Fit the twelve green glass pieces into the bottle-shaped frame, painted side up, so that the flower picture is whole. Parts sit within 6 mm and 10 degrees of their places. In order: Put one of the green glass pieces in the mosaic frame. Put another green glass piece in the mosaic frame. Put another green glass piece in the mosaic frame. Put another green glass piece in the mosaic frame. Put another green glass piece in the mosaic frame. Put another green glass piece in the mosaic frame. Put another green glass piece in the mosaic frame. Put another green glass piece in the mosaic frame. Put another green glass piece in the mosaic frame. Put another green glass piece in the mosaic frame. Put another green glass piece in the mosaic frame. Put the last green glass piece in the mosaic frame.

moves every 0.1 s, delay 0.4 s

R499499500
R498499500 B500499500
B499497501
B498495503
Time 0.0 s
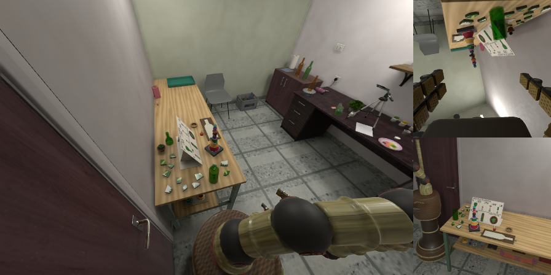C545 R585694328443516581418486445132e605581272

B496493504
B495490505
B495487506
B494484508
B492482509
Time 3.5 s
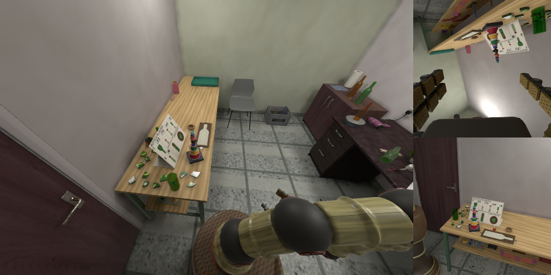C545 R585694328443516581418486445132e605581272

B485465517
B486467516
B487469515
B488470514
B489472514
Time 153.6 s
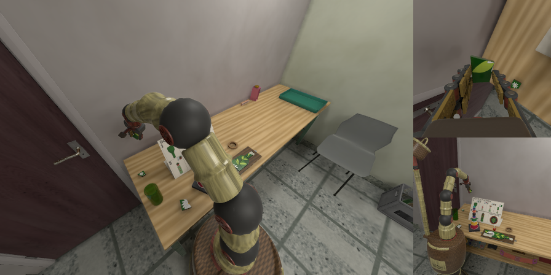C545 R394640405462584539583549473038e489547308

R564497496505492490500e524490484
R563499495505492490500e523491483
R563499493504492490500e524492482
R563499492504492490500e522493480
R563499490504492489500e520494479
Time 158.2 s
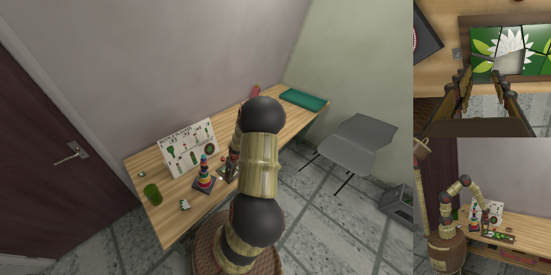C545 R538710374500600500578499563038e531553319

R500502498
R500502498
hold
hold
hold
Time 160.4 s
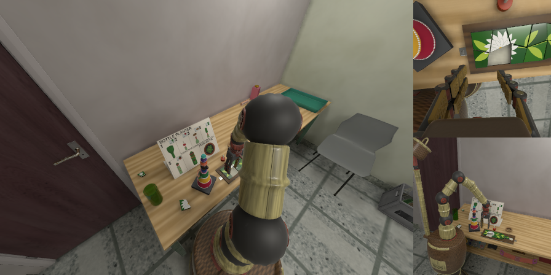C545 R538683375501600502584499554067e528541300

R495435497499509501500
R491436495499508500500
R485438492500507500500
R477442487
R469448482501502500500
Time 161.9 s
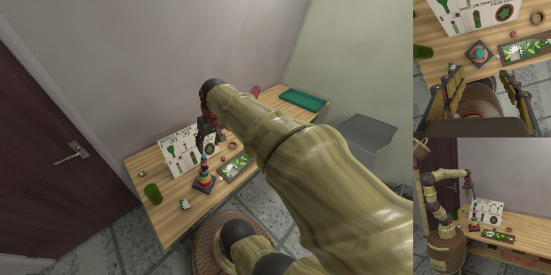C545 R494613350492597524589496546067e538538238

R464543478498495506500
R473553484498499506500
R482559488498502506500
R489561492497504505500
R495562494496506503500
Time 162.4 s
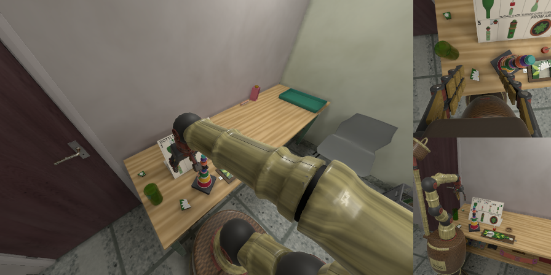C545 R468629336478594528581502558067e550541242

R498563496495507500500
R500563497492508496500
R501562498488508491500
R502560498486507488500
R502558498487507489500
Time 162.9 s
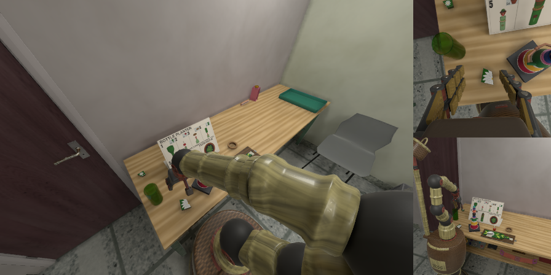C545 R462663333476594524586509550067e539539257

R503552497490506491500
R504542497494505494500
R503532498497503498500
R503522499499501500500
R502513500
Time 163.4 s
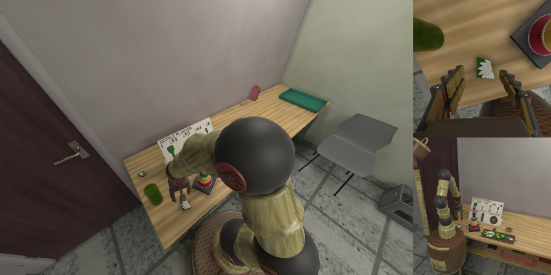C545 R462695331497600503593502536067e509542286

R501505500
R501500500500500500500
hold
hold
hold
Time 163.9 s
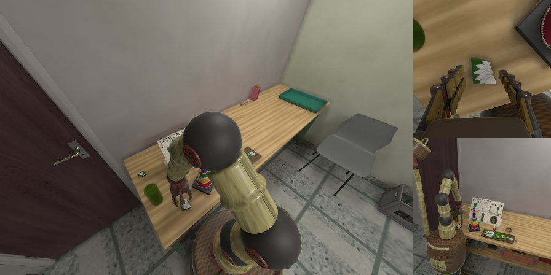C545 R463707331499600500594500534067e500548295

hold
hold
R502499501
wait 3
R500503500500500500492
R499509500
R500513500
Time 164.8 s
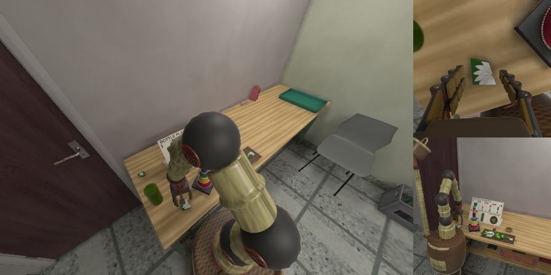C545 R463707331500600500594500534067e500548295

R501513501501500500500
R501511500
R501508499
hold
R502500500500500501484
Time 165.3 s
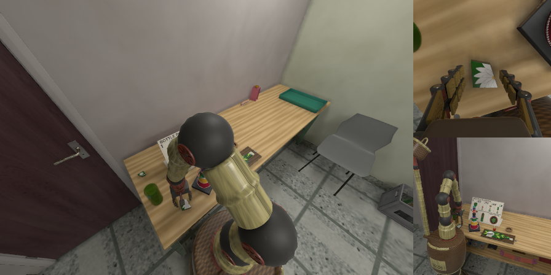C545 R462712332500600500594500534067e496551299

hold
R502499500
hold
hold
R501490500
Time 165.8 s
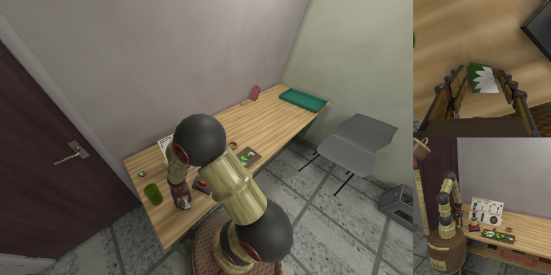C545 R462715332499600501594500534053e495552300

R501478500501499500495
R501464501502494502500
R501453500504490504500
R500444501508487507500
R500439501511485509500
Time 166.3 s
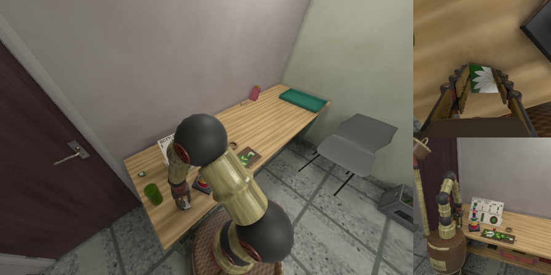C545 R463713331499600501594500534047e498550297

R500438502513484510500
R500438503514483509500
R500437503513482505500
R501437503510482501500
R503437504508482498500
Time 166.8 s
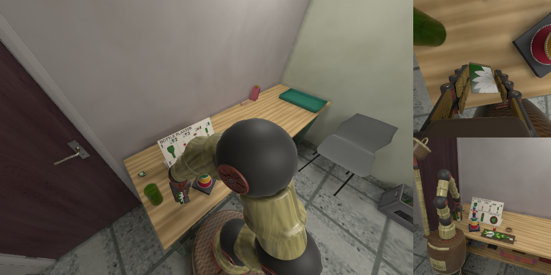C545 R462685332486598515584504554047e525539271

R506437506506483496500
R510437508505484494500
R514438511505485493500
R523443516505487493500
R532449521504490492500
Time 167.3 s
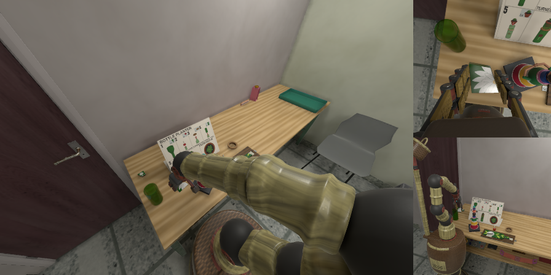C545 R463651333473593527561494579047e547540248

R541459526502494491500
R548469531500497490500
R552478533497498489500
R554484534494497488500
R555492535491497489500
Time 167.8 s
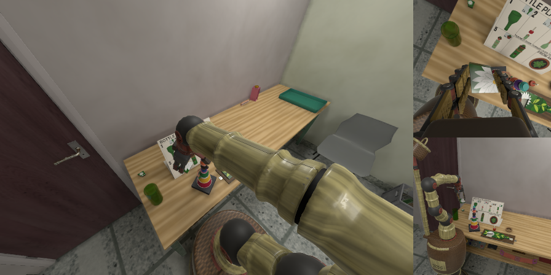C545 R475621341479593529538481590047e546541236

R556498536490497491500
R557505535489495493500
R557510533489494494500
R555517532492492496500
R552524530495491498500
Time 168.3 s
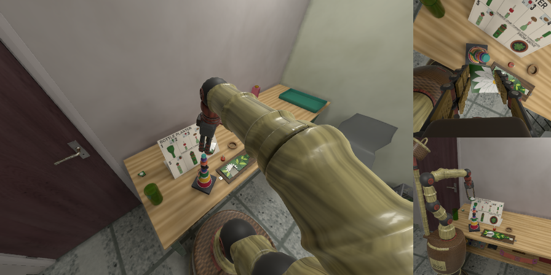C545 R503612358494598518529485595047e529534248

R547534526497489498500
R541542523499487498500
R531551518501485499500
R522557512501483499500
R513561506501482499500
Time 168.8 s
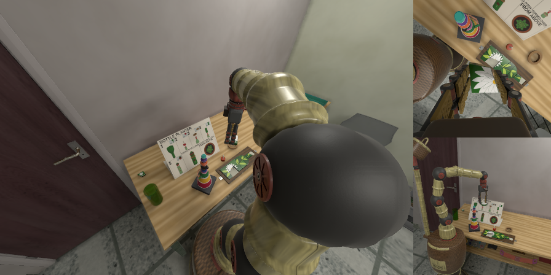C545 R532621374499600502514499599047e524532274

R508562503501481499500
R505563500501481499500
R503564499500481499500
R502564499500482500500
R501563499501483500500
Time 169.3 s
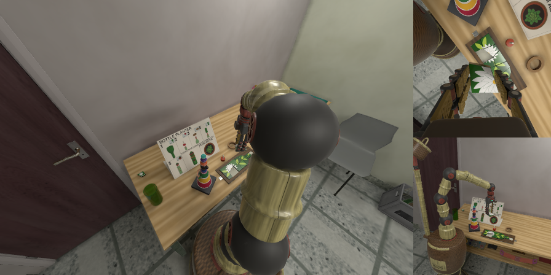C545 R544650382499600501482499598047e528536291

R500560498504484501500
R499556497506486503500
R499547497507490504500
R500538497506493504500
R500527498
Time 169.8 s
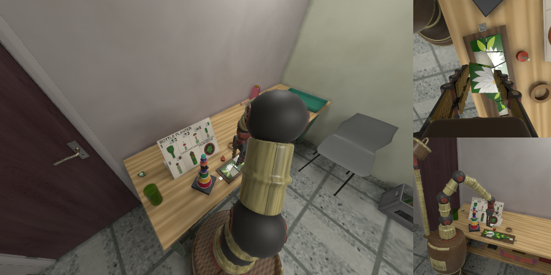C545 R546685383499600502450498587047e532545309

R500518498
R499509499
hold
hold
hold
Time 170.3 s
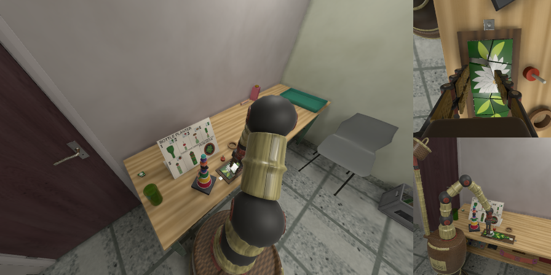C545 R545706383493599509439488578047e536553319

hold
hold
R500498497
R499498497
hold
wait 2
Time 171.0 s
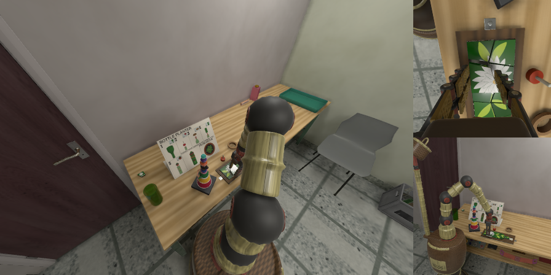C545 R545708382493599509439488578047e536553319

R500500499501499500500
R500501499
R500502499
R500502499
R500503498
R500503498
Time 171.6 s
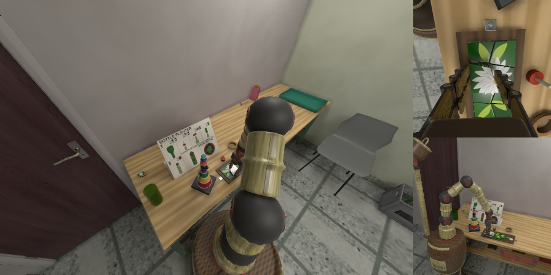C545 R545709382493599510438488577047e536553319

R500503498
R500502499
R500501499
hold
R499499500
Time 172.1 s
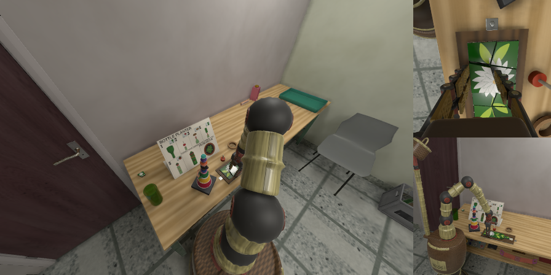C545 R545711382493599510438488577047e537555321

hold
R500499499
hold
hold
hold
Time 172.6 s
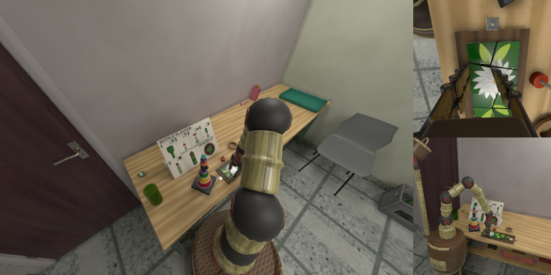C545 R545712382493599510438488577047e537556322

R500499499500500500510
R500499499500500500508
hold
hold
hold
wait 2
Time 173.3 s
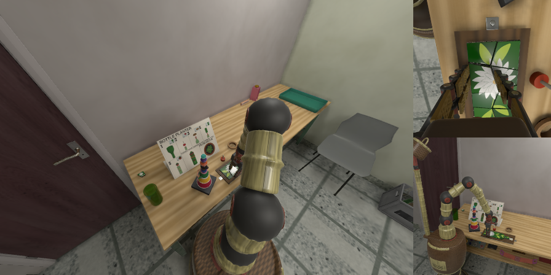C545 R545713383493599510438488578049e537556322

hold
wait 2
R500489499
R500478499501502499500
R500465499502507497500
R499456498503512496500
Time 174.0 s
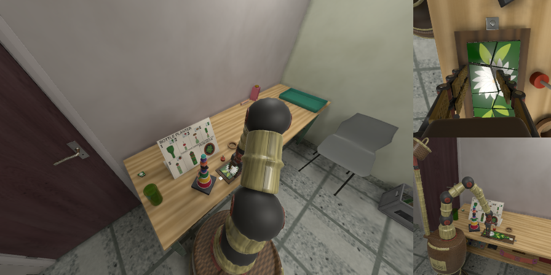C545 R545713383493599510438488578055e537556322

R500447500507516496500
R500442501509518496500
R497439502510519499500
R493439504510519502500
R486442506508519505500
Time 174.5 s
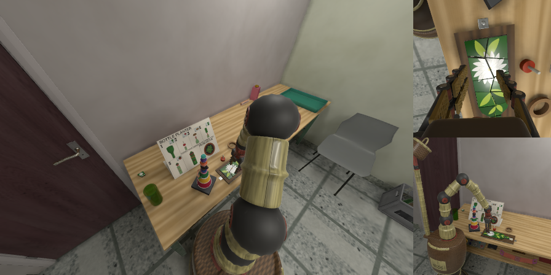C545 R545696382499599515448487584055e533548311

R478445508506518507500
R468450512505515508500
R460457515505513508500
R453466516506513510500
R448473517506513511500
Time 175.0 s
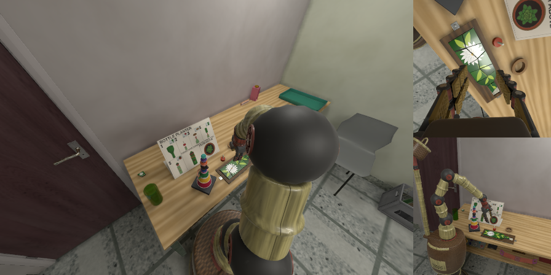C545 R539661386505595532485469594055e525536279

R444478516505512512500
R441483514504512513500
R440486512504512515500
R440489509503512516500
R439491506501513516500
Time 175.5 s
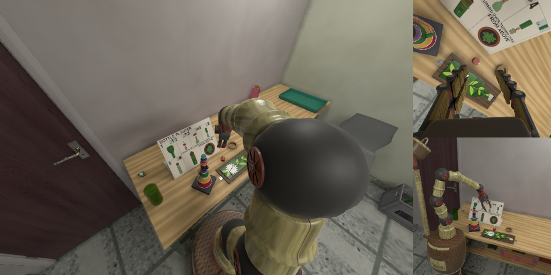C545 R513643394498591542515459590055e524535273

R438493505499513515500
R438495504497514515500
R438496503495514515500
R438497501494514515500
R439497500494515516500
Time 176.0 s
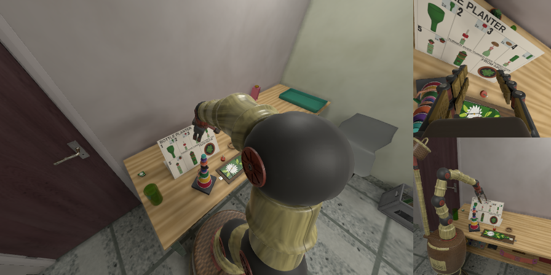C545 R484638399486587547544463582055e523535276

R439498499493515515500
R439499499493515515500
R438501498492516514500
R439501497492516514500
R439501496492516514500
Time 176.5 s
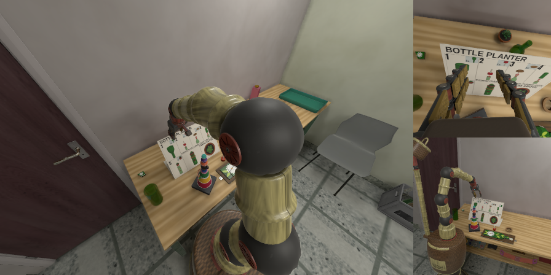C545 R448636400475587544575489565055e515536288

R439501495491516514500
R440501493491516513500
R440502490491515512500
R442504484490515512500
R447508478490515512500
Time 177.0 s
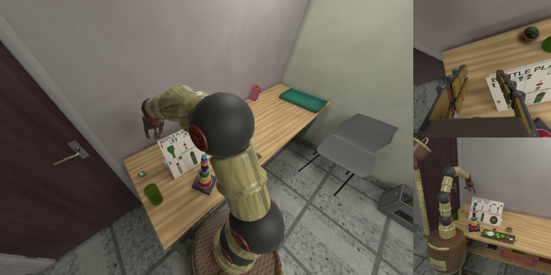C545 R414636398467586540591518538055e502540297

R460520472490515512500
R475535469489515511500
R488549476489517510500
R495557487489518508500
R499562493487519504500
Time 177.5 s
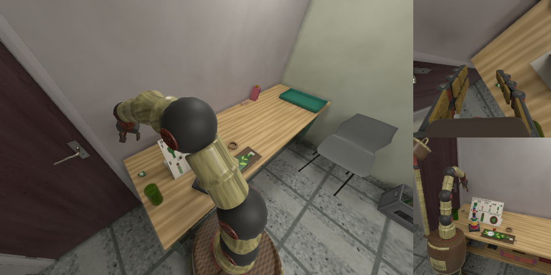C545 R386640389460585535591541505055e489545301

R500560496485519500500
R502556497483518493500
R504554497481517486500
R503550497481516483500
R503547497483515484500
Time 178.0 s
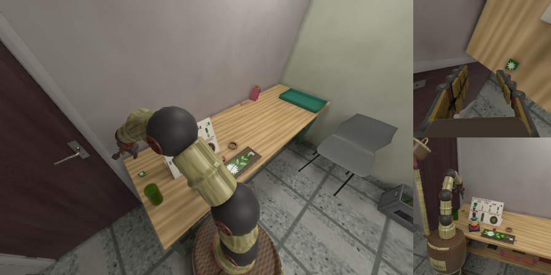C545 R381671382462588529581546464055e477554308

R503540498487512487500
R503534499492510491500
R503525499496506495500
R503517499498502498500
R501507500
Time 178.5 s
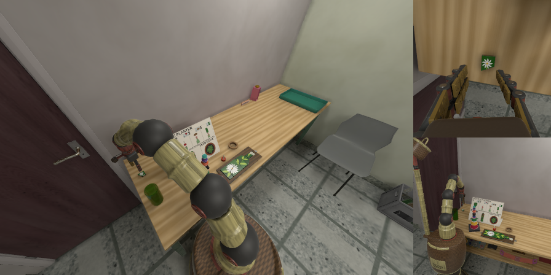C545 R382696380492599506574510433055e462571320

hold
R501498500
hold
hold
hold
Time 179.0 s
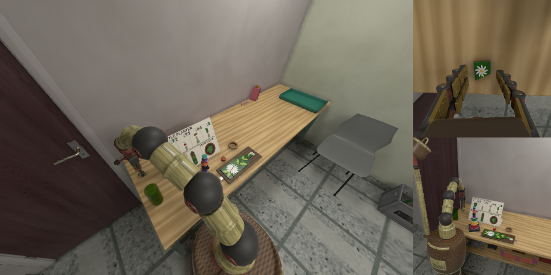C545 R382707380499600500569500427055e454583326

R502498500
hold
R502497501
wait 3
R501503499500500500493
R502508499500501500500
R502512499
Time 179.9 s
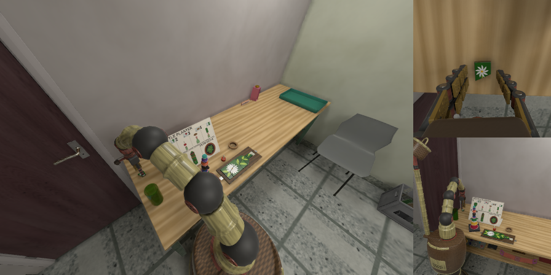C545 R383707380499600500569501427055e454582326

R501512500501501500500
R501510500
R502506500
R502503500
R502501499500500501484
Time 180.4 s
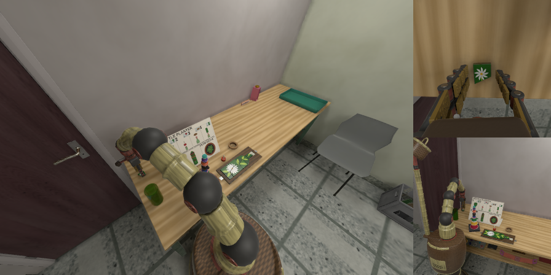C545 R383712380500600500568501427048e453585327

hold
hold
hold
hold
R501488500501499501500
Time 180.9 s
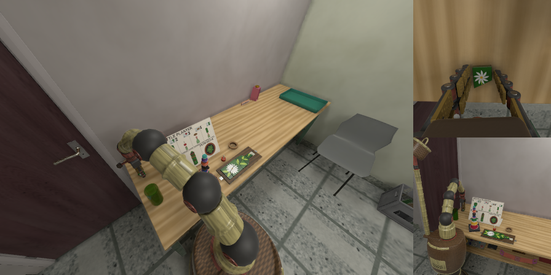C545 R383715380499600501568501426038e453586327

R501476500502499502495
R501461500505498507500
R501452500509497512500
R500443501514496517500
R500440501517496520500
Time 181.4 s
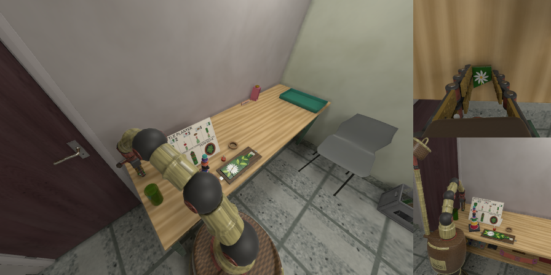C545 R383712380498600502568503427036e453585326

R500437501516495518500
R500436502513495514500
R500435503509495507500
R502435502505495502500
R505435502504495499500
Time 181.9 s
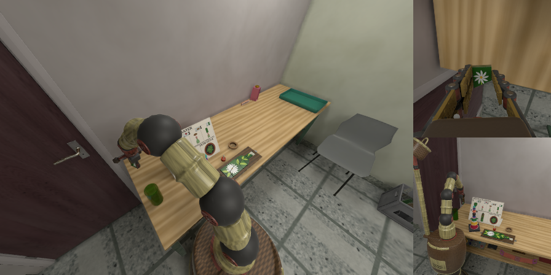C545 R382681381467591526567542438036e473558311

R511437503503495498500
R527448506503497498500
R543464510502500497500
R556480513502502497500
R562491514502502496500
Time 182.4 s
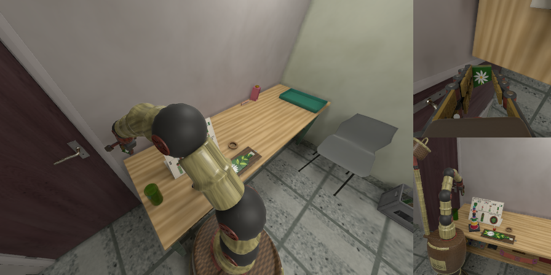C545 R384647382459585533569552451036e488545300

R564497514502503496500
R564498515502504496500
R565498515502504495500
R565499515502504495500
R565499515502505495500
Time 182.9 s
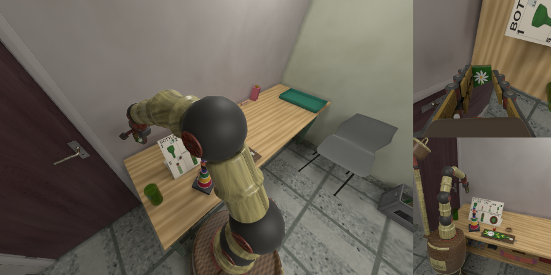C545 R413636388464585537571551452036e505539292

R565499515502505495500
R565499515502506495500
R565499514502506495500
R565500514501506495500
R565500514501506495500
